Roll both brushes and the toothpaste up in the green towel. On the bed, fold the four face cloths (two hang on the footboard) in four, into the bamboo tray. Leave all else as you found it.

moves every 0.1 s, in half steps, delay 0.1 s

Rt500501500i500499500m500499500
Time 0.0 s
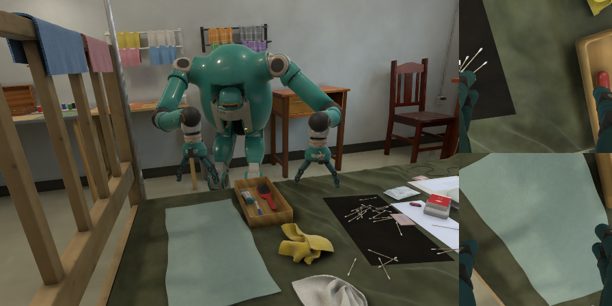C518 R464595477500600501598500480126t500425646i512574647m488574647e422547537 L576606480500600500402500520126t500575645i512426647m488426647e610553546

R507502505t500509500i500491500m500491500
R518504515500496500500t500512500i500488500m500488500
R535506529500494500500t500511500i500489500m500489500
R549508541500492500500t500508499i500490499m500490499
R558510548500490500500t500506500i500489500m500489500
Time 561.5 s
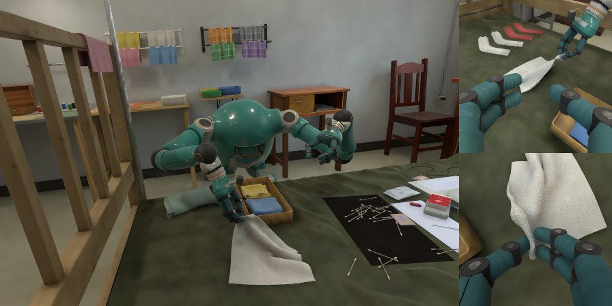C518 R501614439540590482459500409002t500487646i512506647m488506647e426581500 L571577471436542436429500570030t500524645i512477646m488477646e630607555

R500464500e511478504 Le495488519
R500460500e511474506 L500502500e493484523
R498458500e511470508 Le492482525
R500456500498500500500e511466508 Le492480527
R500456500e513466508 Le492478525
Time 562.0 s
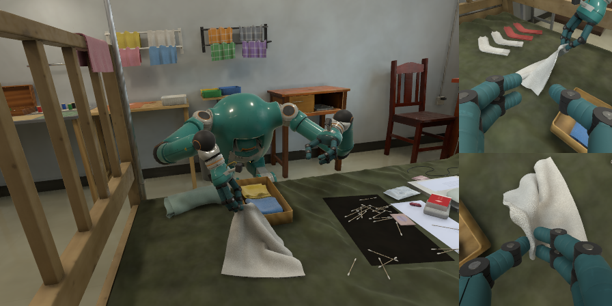C518 R501603439540590482459500409002t500487646i512506647m488506647e429575501 L571577471436542436429500570030t500524645i512477646m488477646e628603560

R500456500e513464508 Le490478526
R500458500e513464508 Le490476526
R500458500e514462510 L502502500e490474526
R500462500e514462510 Le488472526
R500464500e514462510 Le488470526
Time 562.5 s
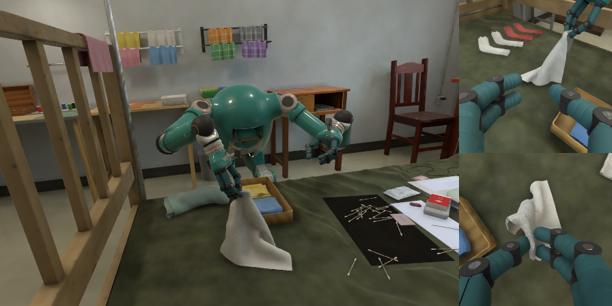C518 R501590439540590481459499409002t500487646i512506647m488506647e434563504 L571577471436542436429500570030t500524645i512477646m488477646e625595568

R500468500e514466510 Le489472522
R502472500e513472508 L500500500e490478518
R500476498e513478506 Le492482513
R500480500e511484504 Le496484511
R500486500e508490503 L498498502
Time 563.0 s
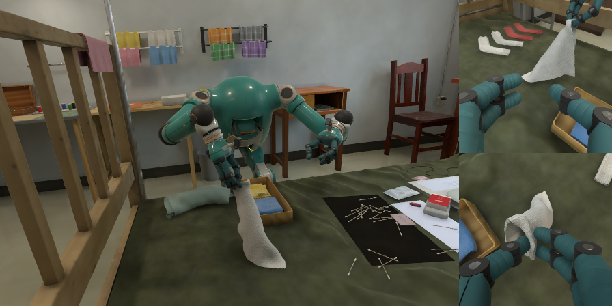C518 R501583439540590481459499409002t500487646i512506647m488506647e436557506 L571577471436542436429499570030t500524645i512477646m488477646e623590572

R500492500502502500500e510496503
R500496500e508502501
R500498500500500500500
hold
hold
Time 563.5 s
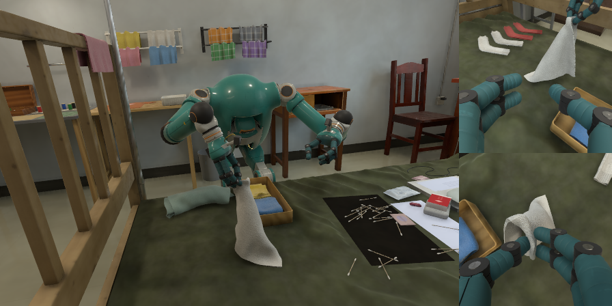C518 R501582439540590482459500409002t500487646i512506647m488506647e438556507 L571577472436542436429499570030t500524645i512477646m488477646e622588573

hold
hold
hold
hold
hold
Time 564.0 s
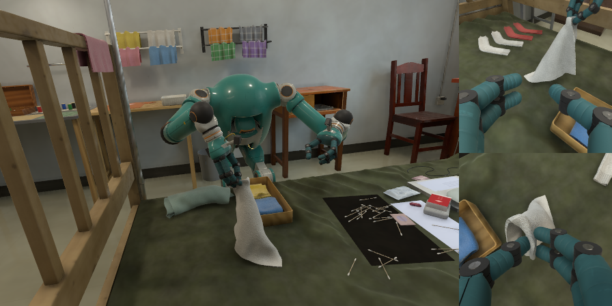C518 R501582439540590482459500409002t500487646i512506647m488506647e438556507 L571577472436542436429500570030t500524645i512477646m488477646e622588573

R500500500
hold
hold
hold
hold
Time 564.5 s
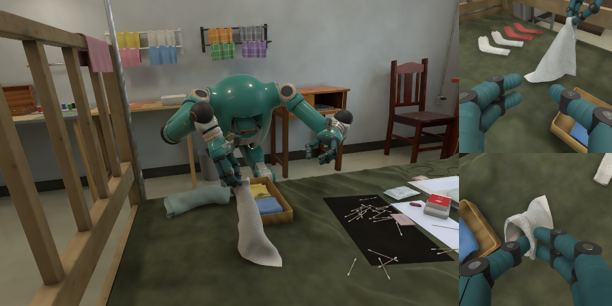C518 R501582439540590482459500409002t500487646i512506647m488506647e438556507 L571577472436542436429500570030t500524645i512477646m488477646e622588573

R500494502504504497500 L500498500
R498490502509506493500 L498498500498502500500
R499484504514510488500 L496496501498504502500
R497480507520516485500 L494496503499504504500
R499476506522518485500 L492496503498506502500
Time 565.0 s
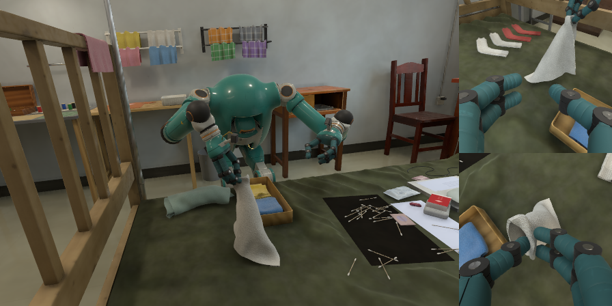C518 R501579440546588487452512413002t500487646i512506647m488506647e439555506 L570576472434541437430499572030t500524645i512477646m488477646e622588573

R497476507522518485500 L492496503496506503500
R497478507520516485500 L494496503496506503500
R497478507520516483500 L494496503498506502500
R497476507520516483500 L492494503499506504500
R495478509522518485500 L492496501499506504500
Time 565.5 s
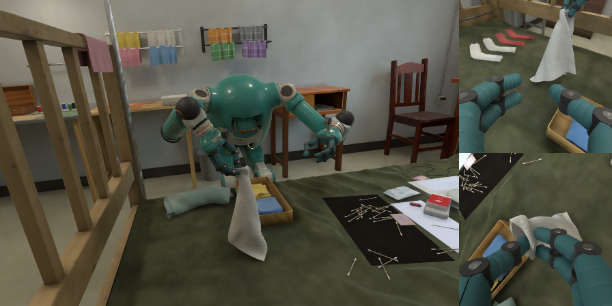C518 R500572442557582496443536426002t500487646i512506647m488505647e439554506 L568575473430537439434499576030t500524645i512477646m488477646e621589573

R497478508522518485500 L494496503498506502500
R497478508522516485500 L494496503496506503500
R497476508522518485500 L494494503496506503500
R497476508520520487500 L494496503498506502500
R497474508521520491500 L494496503498504502500
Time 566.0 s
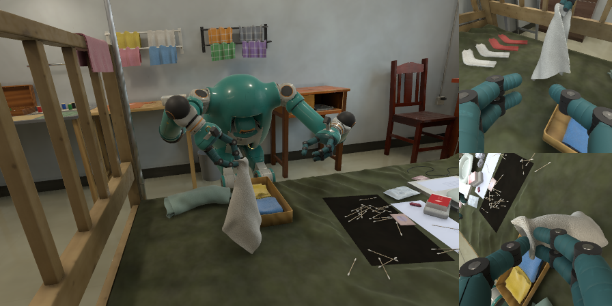C518 R500566444567574501438557446002t500487646i512506647m488505647e437555507 L566574473426534443439499579030t500524645i512477646m488477646e620589572

R497472508523520491500 L492496503499506504500
R497472510521520491500 L492496501497506505500
R497474510521520493500 L494494501496506503500
R497474510523522493500 L494494503498506502500
R497476510523522491500 L494496503498506502500
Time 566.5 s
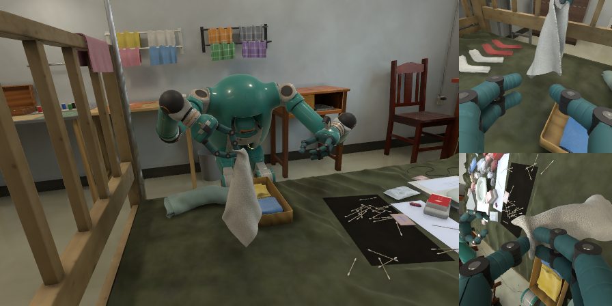C518 R499558447573568502435570472002t500487646i512506647m488505647e436555507 L564573474422531446443499582030t500524645i512477646m488477646e619589571

R497478510521522491500 L492496503499506504500
R497480508521520493500 L492496503499504504500
R497480510521520495500 L494496503496504503500
R497482510521522495500 L494496503496506503500
R497484510521524495500 L494496501498506502500
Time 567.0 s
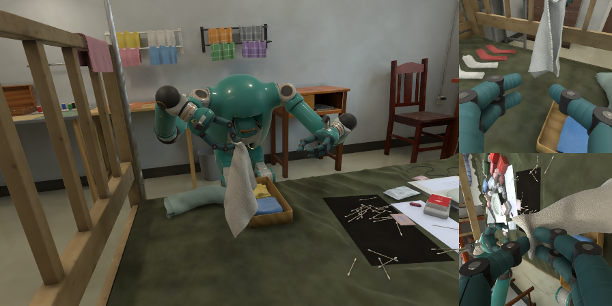C518 R499553449577564500436577497002t500487646i512506647m488505647e433556508 L563572475419528449447500585030t500524645i512477646m488477646e618590571

R499486510522522497500 L492496501498506502500
R499488510520520497500 L492496503498506502500
R497490510518518497500 L494498503498504502500
R497494507514516498500 L496498501498504502500
R499494504508510499500
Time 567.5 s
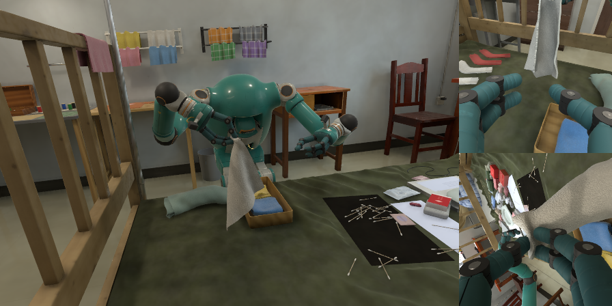C518 R498549452578562496441576525002t500487646i512506647m488505647e430558510 L561571476415525453451500587030t500524645i512477646m488477646e616590569

R500498502504504499500
hold
R500500500
hold
hold
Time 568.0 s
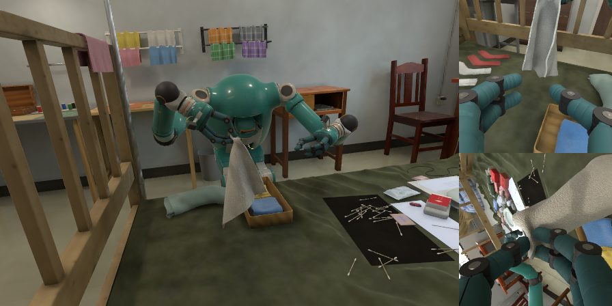C518 R498549452578562496441576528002t500487646i512506647m488505647e430558510 L561571475415525453452500588030t500524645i512477646m488477646e616590569

hold
hold
hold
hold
hold
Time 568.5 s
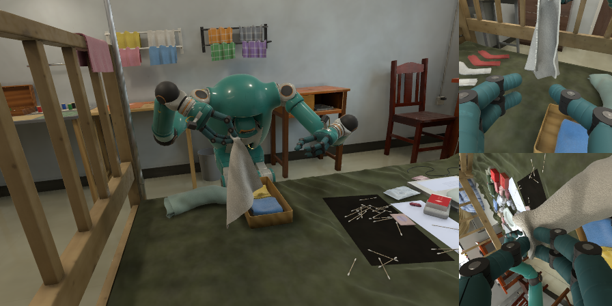C518 R498549452578562496441576528002t500487646i512506647m488505647e430558510 L561571476415525453452500588030t500524645i512477646m488477646e616590569

hold
hold
hold
hold
hold
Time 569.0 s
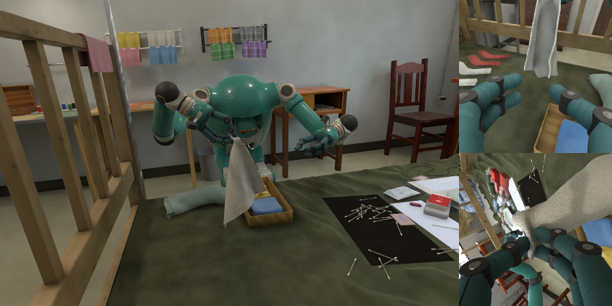C518 R498549452578562496441576527002t500487646i512506647m488505647e430558510 L561571476415525453452500588030t500524645i512477646m488477646e616590569

hold
hold
hold
hold
hold
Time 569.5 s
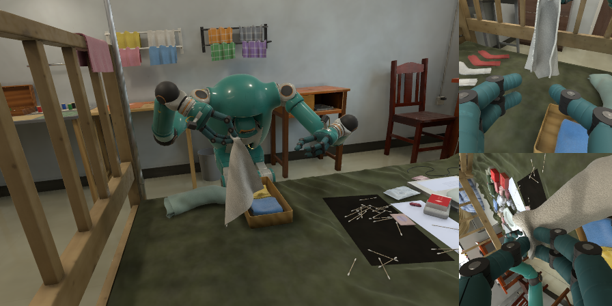C518 R498549452578562496441576527002t500487646i512506647m488505647e430558510 L561571476415525453452500588030t500524645i512477646m488477646e616590569

hold
hold
hold
hold
hold
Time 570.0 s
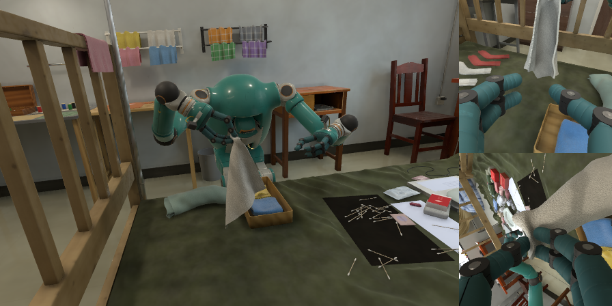C518 R498549452578562496441576527002t500487646i512506647m488505647e430558510 L561571476415525453452500588030t500524645i512477646m488477646e616590569

hold
hold
hold
hold
hold
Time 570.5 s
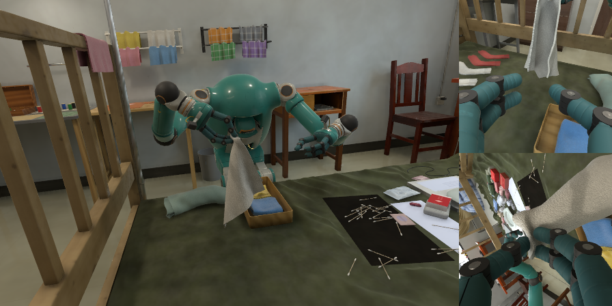C518 R498549452578562496441576527002t500487646i512506647m488505647e430558510 L561571476415525453452500588030t500524645i512477646m488477646e616590569

hold
hold
hold
hold
hold
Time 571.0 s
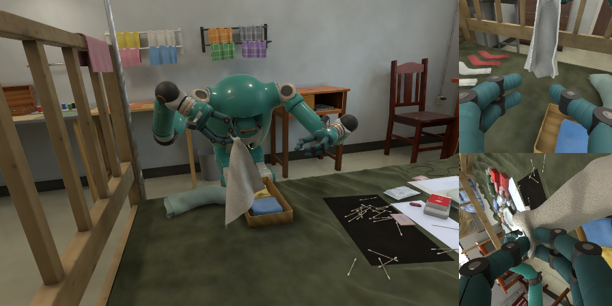C518 R498549452578562496441576527002t500487646i512506647m488505647e430558510 L561571476415525453452500588030t500524645i512477646m488477646e616590569

hold
hold
hold
hold
hold
